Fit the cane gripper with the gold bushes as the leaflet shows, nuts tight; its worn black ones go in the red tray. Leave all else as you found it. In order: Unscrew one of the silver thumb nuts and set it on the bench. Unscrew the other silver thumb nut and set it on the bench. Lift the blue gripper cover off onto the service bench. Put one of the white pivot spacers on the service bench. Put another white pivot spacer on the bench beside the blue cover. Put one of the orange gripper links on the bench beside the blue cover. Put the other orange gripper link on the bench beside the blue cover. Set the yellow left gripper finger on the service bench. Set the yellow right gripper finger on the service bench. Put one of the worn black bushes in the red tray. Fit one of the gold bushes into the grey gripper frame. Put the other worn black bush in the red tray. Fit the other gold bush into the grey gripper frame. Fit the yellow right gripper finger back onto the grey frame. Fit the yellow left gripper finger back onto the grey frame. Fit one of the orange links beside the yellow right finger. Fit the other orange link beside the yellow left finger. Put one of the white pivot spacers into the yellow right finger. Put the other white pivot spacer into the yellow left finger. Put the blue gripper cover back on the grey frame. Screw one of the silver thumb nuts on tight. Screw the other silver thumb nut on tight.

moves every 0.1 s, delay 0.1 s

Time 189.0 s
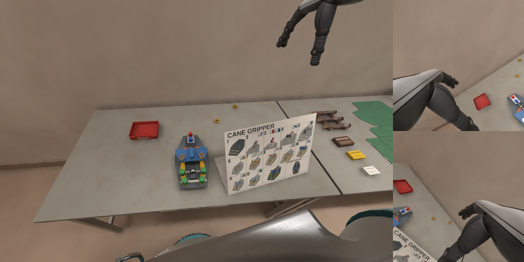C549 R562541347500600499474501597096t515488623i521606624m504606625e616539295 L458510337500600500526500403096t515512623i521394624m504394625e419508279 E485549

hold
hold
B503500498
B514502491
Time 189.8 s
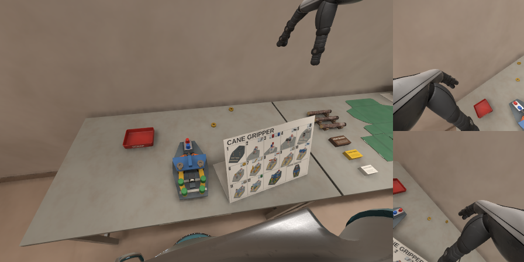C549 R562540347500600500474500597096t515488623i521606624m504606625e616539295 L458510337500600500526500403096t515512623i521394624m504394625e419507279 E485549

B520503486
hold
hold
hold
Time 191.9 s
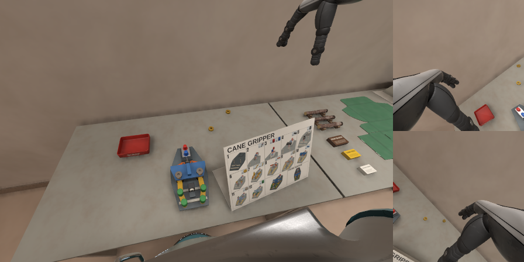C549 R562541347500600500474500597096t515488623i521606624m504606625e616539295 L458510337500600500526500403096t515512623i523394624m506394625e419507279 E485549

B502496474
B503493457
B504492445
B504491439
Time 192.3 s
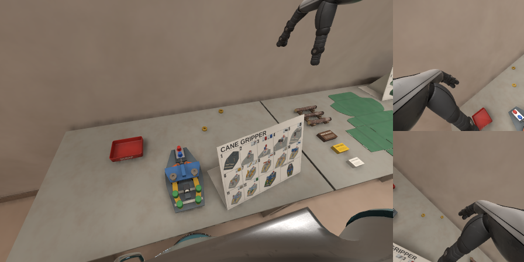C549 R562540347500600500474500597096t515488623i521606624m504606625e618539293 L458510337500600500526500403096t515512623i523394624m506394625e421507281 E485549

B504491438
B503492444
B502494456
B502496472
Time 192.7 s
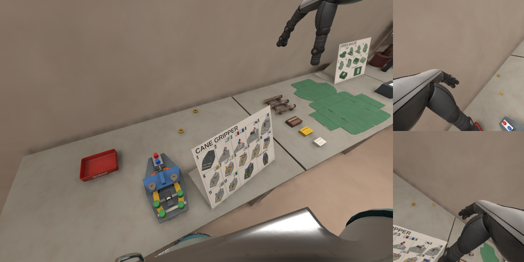C549 R562541347500600500474500597096t515488623i521606624m504606625e616539295 L458510337500600500526500403096t515512623i523394624m506394625e419507278 E485549

hold
hold
hold
hold
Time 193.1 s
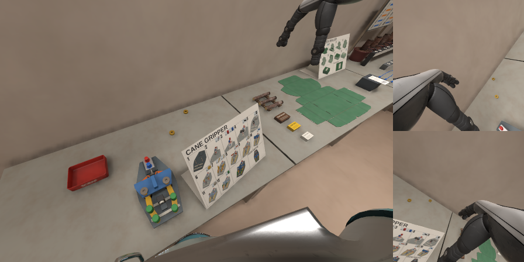C549 R562541347500600500474500597096t515488623i521606624m504606625e616539295 L458510337500600500526500403096t515512623i523394624m506394625e419507278 E485549

hold
hold
hold
hold
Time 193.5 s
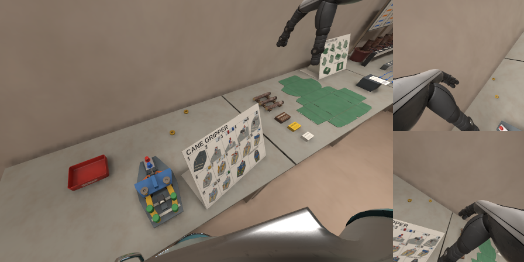C549 R562541347500600500474500597096t515488623i521606624m504606625e616539295 L458510337500600500526500403096t515512623i523394624m506394625e419507279 E485549

hold
hold
E510503
E536509
E568518
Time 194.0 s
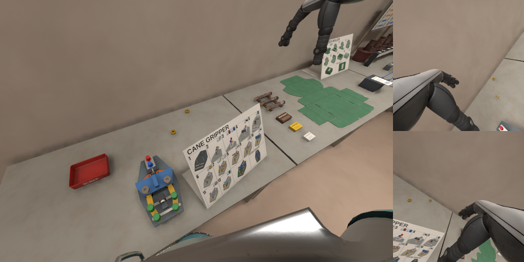C550 R565540346500600500476500597096t515488623i521606624m504606625e617539292 L460510338500600500524500403096t515512623i523394624m506394625e420507280 E486550

E592524
E598526
E583522
E552514
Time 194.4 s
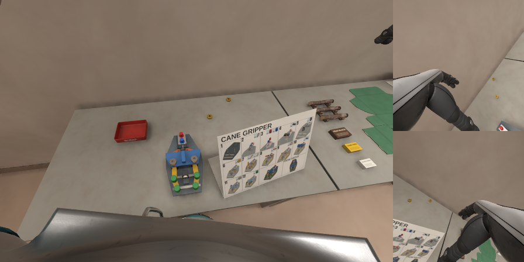C554 R598539319500600500508500600096t515488623i521606624m504606625e631537252 L496508346500600500492500400096t515512623i523394624m506394625e440506304 E505555

hold
hold
hold
hold
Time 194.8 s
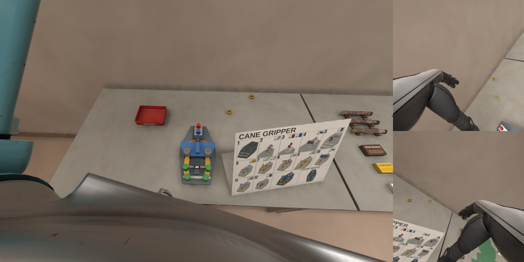C557 R612538301500600500526500597096t515488623i521606624m504606625e632537229 L517507345500600500474500403096t515512623i523394624m506394625e454505314 E515557

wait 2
L500510500t500497501i501506501m500503500e494503503
L500522500t500492501i501512501m500509500e487507506
L500537500t500489501i500514501m500512500e479510508
L500549500t500488500i500512500m500512500e474509507
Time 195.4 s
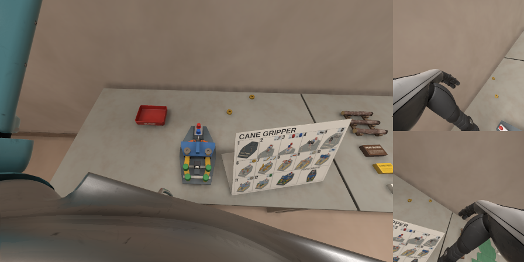C557 R612538301500600500526500597096t515488623i521606624m504606625e632537229 L517512345500600500474500403094t515509624i524401625m506398625e451506315 E515557

L499558500t500489500i500511500m500512500e473512507
L499562500t500488500i500511500m500512500e479519509
L500563500t500487500i500511500m500512500e485527511
L500563500t500488500i500510500m500512500e489531511
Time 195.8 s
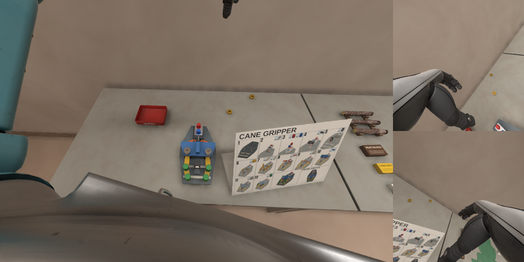C557 R612538301500600500526500597096t515488623i521606624m504606625e632537229 L517535345500600500474500403064t515494624i524417626m506413625e441512318 E515557

L500563500t500490500i500505500m500507500e491533510
L500562500t500497500i500504500m500505500e493531508
L500562500t500498500m500503500
L500561500500501500500t500498499i500503499e496539506
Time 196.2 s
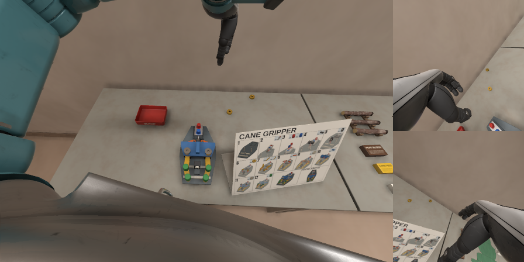C557 R612538301500600500526500597096t515488623i521606624m504606625e632537229 L517561345500600500474500403041t515482624i524426626m506425625e437525323 E515557

L499557499500504500500t501484497i499508498m500508498e494537504
L499551496500510500500t500498500i500501500m500501500e489530501
L499541491500524500500i500497501e479522498
L498532486500537500500e470518495
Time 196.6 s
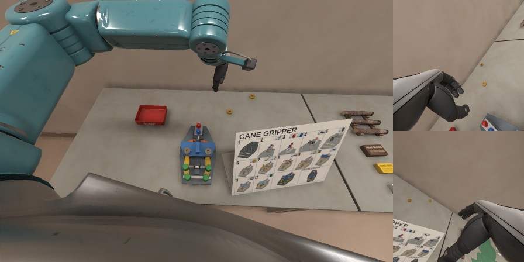C557 R612538301500600500526500597096t515488623i521606624m504606625e632536229 L517585344500600500467500405027t516473623i523432624m506430624e435539324 E515557

L497528483500545500500e468516494
L497528482499548499500e471514493
L498527483499548499500e479512494
L498526484500547499500e489509496
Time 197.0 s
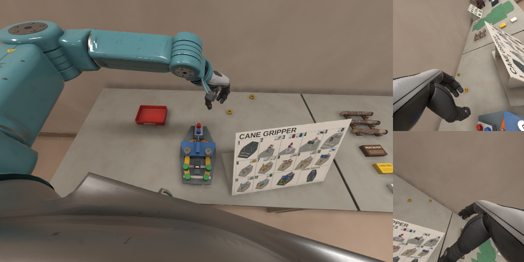C557 R612538301500600499526500597096t515488623i521606624m504606625e632537229 L516599337499600500419499441036t515479624i524427626m506428625e423546322 E515557

L498525484500546499500
L498525485500545500500
L499525485500546500500
L499527483500548500500
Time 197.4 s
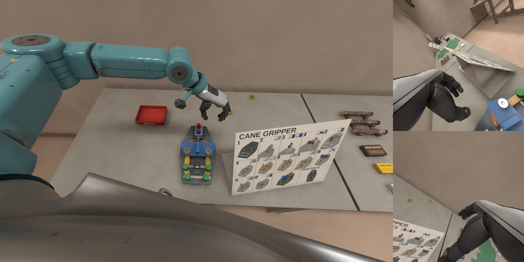C557 R612538301500600500526500597096t515488623i521606624m504606625e632537229 L515610330499600500400499504036t515479624i524427626m506428625e421551321 E515557

L498528482500549500500
L498528482500550500500
L499527482500550500500
L499527482500549500500e542513499
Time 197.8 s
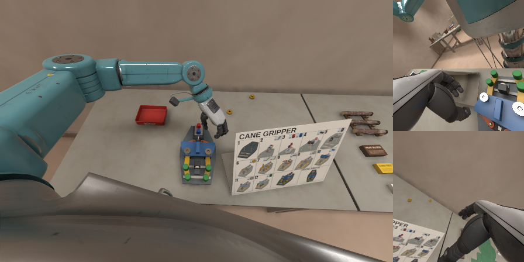C557 R612538301500600500526500597096t515488623i521606624m504606625e632537229 L514622323499600500427499568036t515479624i524427626m506428625e432561321 E515557

L498527483500547500500e542509497
L498525484500544500500e540509495
L499520487500536500500e533507494
L499514491500526500500e523504495
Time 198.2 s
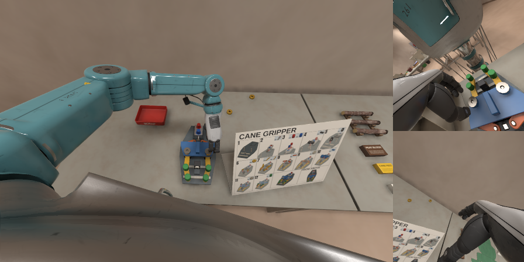C557 R612538301500600500526500597096t515488623i521606624m504606625e632537229 L513633315500600500486500599036t515479624i524427626m506428625e449566320 E515557

L499509495501516500500
L499506497501509500500
L500503498500505500500
hold
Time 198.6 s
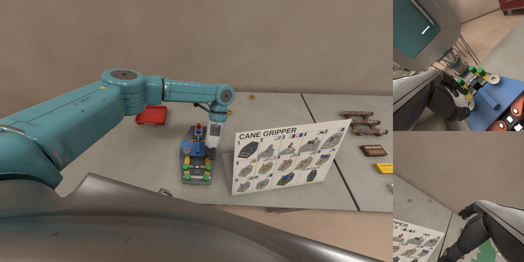C557 R612538301500600500526500597096t515488623i521606624m504606625e632537229 L513637313500600500514500599036t515479624i524427626m506428625e456568318 E515557

hold
L499508504
L499515507
L499516505
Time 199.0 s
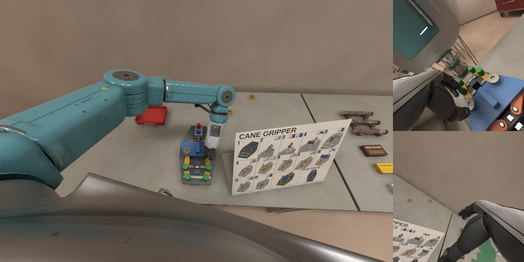C557 R612538301500600500526500597096t515488623i521606624m504606625e632537229 L513639313500600500516500599036t515479624i524427626m506428625e457569318 E515557

L500513502501500500500
L500510500
L500508500
hold
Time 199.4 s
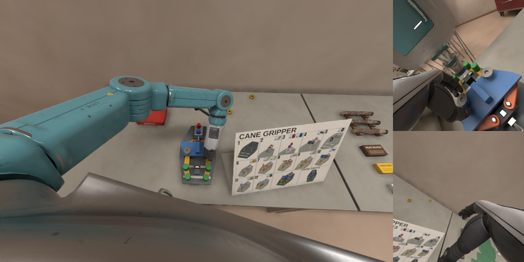C557 R612538301500600500526500597096t515488623i521606624m504606625e632537229 L512644314500600500516500599036t515479624i524427626m506428625e459571316 E515557

hold
hold
L500502500
L500504500
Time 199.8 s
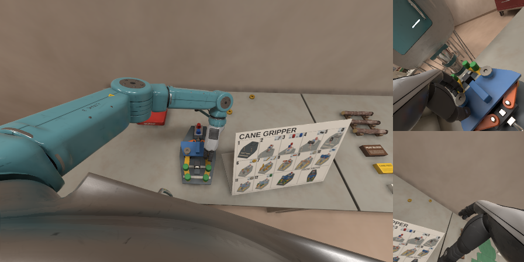C557 R612538301500600500526500597096t515488623i521606624m504606625e632537229 L512646314500600500516500599036t515479624i524427626m506428625e459572316 E515557

L500503500
hold
Lt499501500
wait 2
L500499499t499502501
L500497499
L500497499
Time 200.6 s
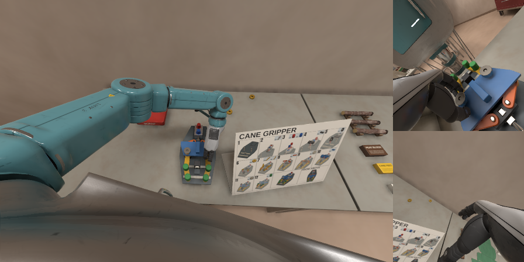C557 R612538301500600500526500597096t515488623i521606624m504606625e632537229 L513646314500600501516499599037t515479624i524427626m506428625e459572316 E515557

Lt500499500
L500499500
hold
hold
Lt500494500i500506500m500505500
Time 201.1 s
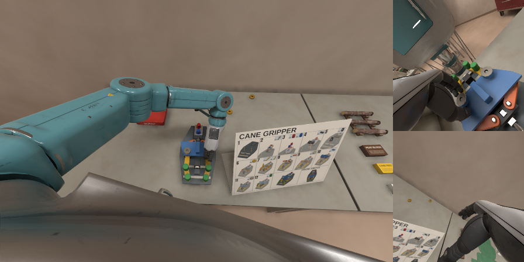C557 R612538301500600500526500597096t515488623i521606624m504606625e632537229 L513645314500600500516500599037t515480625i524427626m506428625e459572316 E515557

hold
Lt500494500i500506500m500505500
Lt500494500m500505500
Lt500494500i500501500m500505500
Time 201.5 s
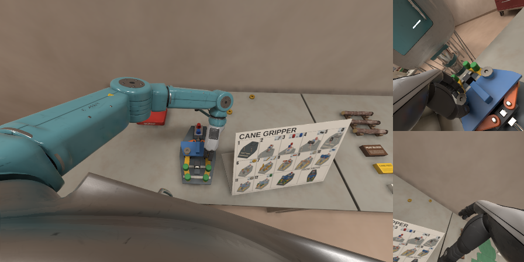C557 R612538301500600500526500597096t515488623i521606624m504606625e632537229 L513645314500600500516500599027t515474625i524432626m506432625e459572316 E515557

Lt500498499i500503499m500501499
Lt501491497i499507498m500503498
Lt501485495i499510497m500506497
L500500500500493500500t501482494i499510497m500508497
L500500500500482500500t502483495
L500500500500468500500i498510497e470501505
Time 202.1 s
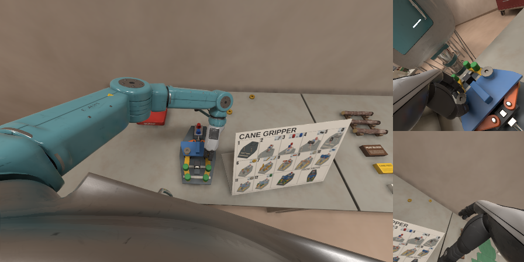C557 R612538301500600500526500597096t515488623i521606624m504606625e632537229 L512645314500600500512500599022t515471624i524434625m506434625e458572316 E515557

L500499500500457500500t503483495
L500499500500449500500t503482495
L500500500500446499500t503481494i498511497m500508497e448501499
L500499500500448499500
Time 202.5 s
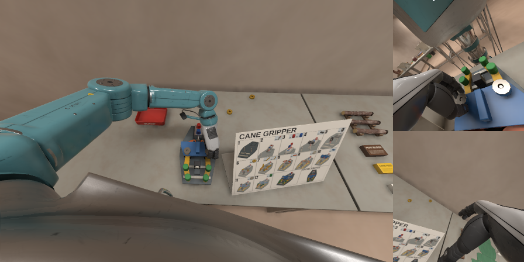C557 R612538301500600500526500597096t515488623i521606624m504606625e632537229 L512645314499600501456499590022t515471624i524434625m506435625e442573317 E515557

L500500500500453499500
L500500500499456499500
L501500499499458499500e474507490
L501500498499459500500e476527479
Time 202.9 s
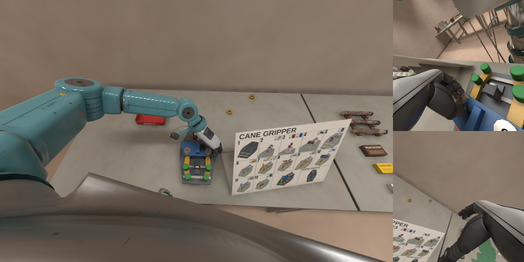C557 R612538301500600500526500597096t515488623i521606624m504606625e632537229 L512645314499600501408499540022t515471624i524434625m507435624e426572316 E515557

L502499498500457500500e480546466
L502500499500451500500e489552459
L501500500500445499500
L501499500501444499500
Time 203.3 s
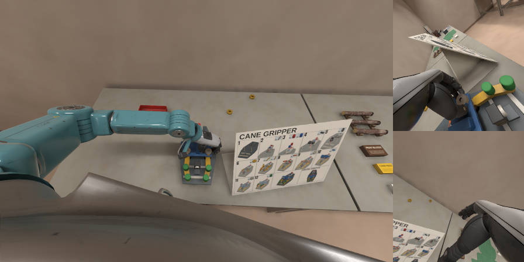C557 R612538301500600500526500597096t515488623i521606624m504606625e633537229 L512645314499600500403499477022t513472624i524435625m507435624e418587304 E515557

L502499500501444500500t506480494i498509498
L502500500500444500500
L502499501500445500500e545529471
L502499501501446501500
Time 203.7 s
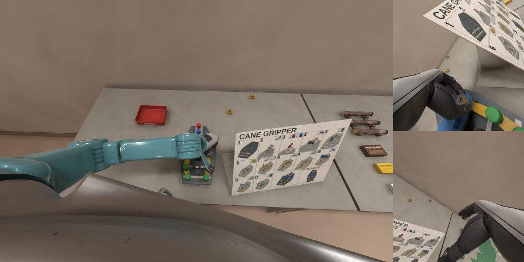C557 R612538301500600500526500597096t515488623i521606624m504606625e633537229 L512645314500600500449500414022t514472624i524435625m506436624e426603289 E515557

L502500500501451501500
L502500500500460501500e541508484
L502499500500472501500
L502499500500486501500
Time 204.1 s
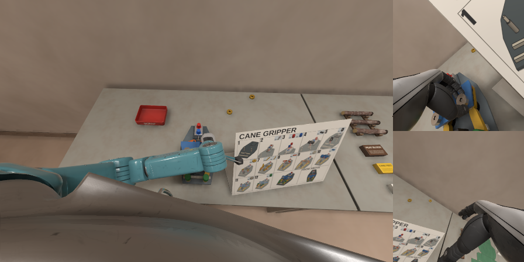C557 R612538301500600500526500597096t515488623i521606624m504606625e632537229 L512645314501600500515500401022t514473624i524435625m506436624e444611280 E515557

hold
L502500501t506478493
hold
Lt506482495i499508498m500505498
L502500501500501500500t502492498i500503499m500502499
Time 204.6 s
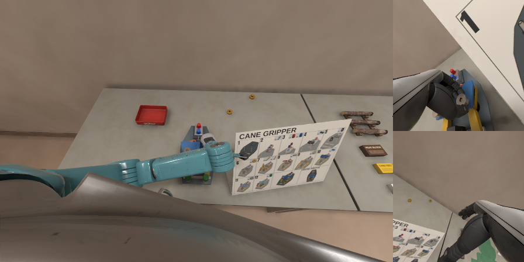C557 R612538301500600500526500597096t515488623i521606624m504606625e633537229 L512645314500600501527500404022t514473624i524435626m506436625e448611278 E515557

L502499501500504500500t500501500i500499500m500499500
L502498501499513501500t500501500
L501497500499525501500t501501500i500498500m500499500
L500496499499538501500t501501500i500497500m500498500
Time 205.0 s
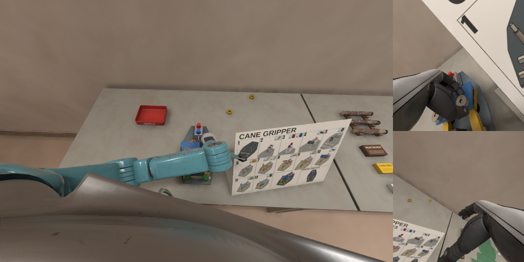C557 R612538301500600500526500597096t515488623i521606624m504606625e632537229 L513644314500600501515501401026t513476625i524435626m506434625e446611279 E515557

L499495499499549501500t500503500i500494500m500496500e454483526
L499496499499555501500t501504500m500495500e451475531
L499498499499557500500t501502500e454469531
L499500499499558500500
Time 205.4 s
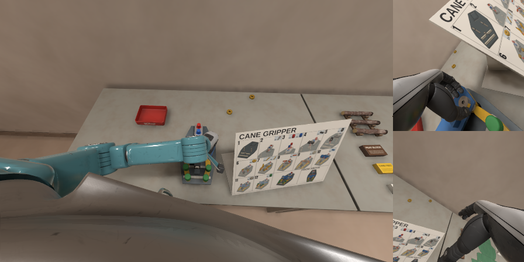C557 R612538301500600500526500597096t515488623i521606624m504606625e632537229 L513643314499600501446500416035t514479625i524429626m506429625e429604289 E515557

L499500499499558500500
L499501499499555500500
L499500500498552500500
L499500501498550500500
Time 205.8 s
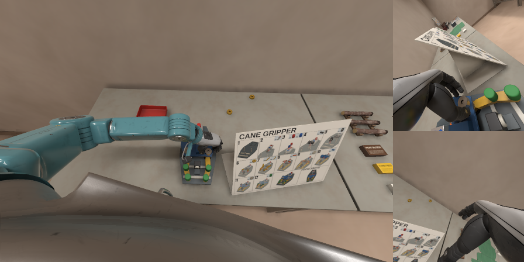C557 R612538301500600500526500597096t515488623i521606624m504606625e632537229 L512643313499600501402499481036t515479625i524428626m506428625e418590302 E515557

L499500503499549500500e517471526
L499500502499549500500
L500499501499552500500
L500500500499556500500
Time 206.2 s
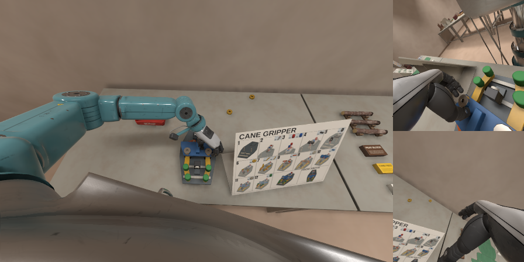C557 R612538301500600500526500597096t515488623i521606624m504606625e632537229 L512643314499600501414499550036t515479625i524428626m506428625e424578312 E515557

L501500500499558500500
L501501500499558501500
L500503500499557501500
L500505500499553501500e554491498
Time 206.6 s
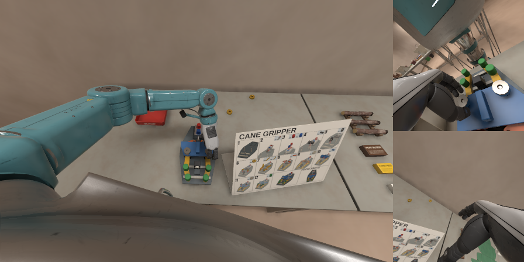C557 R612538301500600500526500597096t515488623i521606624m504606625e632537229 L512643314501600501469499595036t515479625i524428626m506428625e444577316 E515557

L500504500500543501500e544488498
L500503500500532501500e531491496
L500501500500517501500
L500501500501506501500
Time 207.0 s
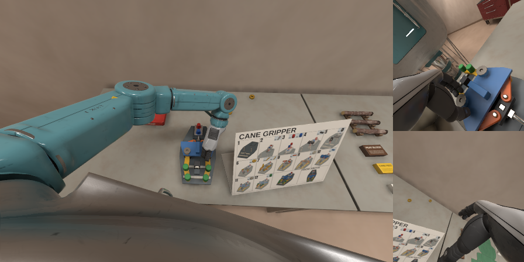C557 R612538301500600500526500597096t515488623i521606624m504606625e632537229 L512645314501600500531500595036t515479625i524428626m506428625e461573315 E515557

hold
L500500500
Lt500498500i500501500
Lt500493500i500506500m500504500
hold
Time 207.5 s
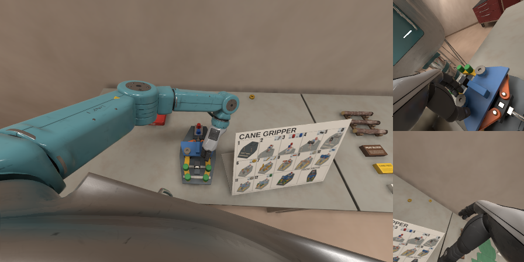C557 R612538301500600500526500597096t515488623i521606624m504606625e632537229 L512645314500600500536500593035t515478625i524428626m506428625e463573314 E515557

Lt500494500i500506500m500504501
Lt501500500i500506500m500504501
Li500501500m500505500
Lt501495499i499503499m500502499
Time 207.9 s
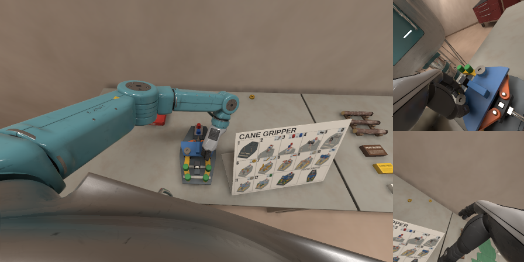C557 R612538301500600500526500597096t515488623i521606624m504606625e632537229 L512645314500600500536500593025t515474625i524434626m506432626e463573314 E515557

Lt501486497i499506498m500504498
Lt501480494i499509497m500507497
L500500500500492500500t501484496i499507498m500506498
L500500500500479500500i499508498
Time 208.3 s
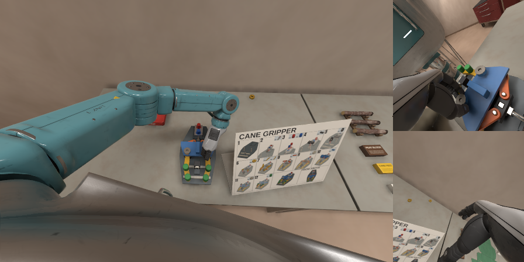C557 R612538301500600500526500597096t515488623i521606624m504606625e632537229 L512645314500600501535500594022t515472624i524435625m506434625e463573314 E515557

L500500500500465500500m499507497
L500500500500453500500e456506506
L500500500500446499500t502485496
L500500500500443499500t502483495i498509497m500508497
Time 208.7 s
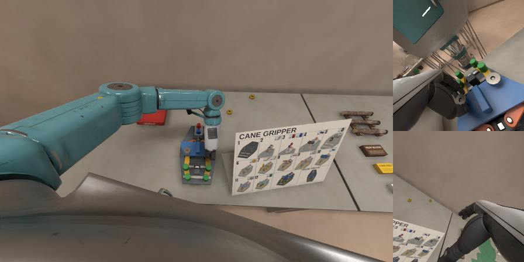C557 R612538301500600500526500597096t515488623i521606624m504606625e632536229 L512645314499600501480499598022t515472624i525435626m506434625e451575316 E515557

L500500500500443499500t502481494i498510497m500509497e445504495
L500500501500444500500t502480494i498511497
L500500501500446500500
L500500500500448499500e464515481
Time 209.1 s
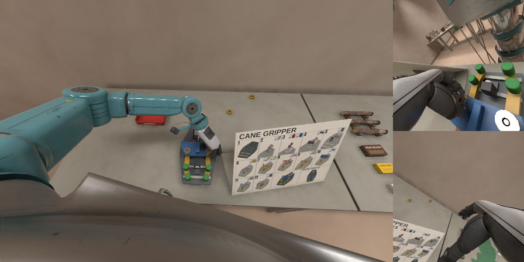C557 R612538301500600500526500597096t515488623i521606624m504606625e632537229 L512645314498600500415498552022t515471624i525435626m506434625e429577315 E515557

L500500499500450499500e471536467
L500500500500449499500e482548456
L500500501501447500500
L500500501501445500500
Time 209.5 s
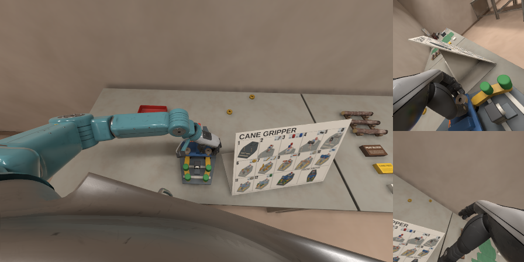C557 R612538301500600500526500597096t515488623i521606624m504606625e632537229 L512645313499600499400499491022t514471624i525436626m506434625e418589303 E515557

L500500501501443500500
L500500502501442500500
L500500502501442501500
L500500502501443501500
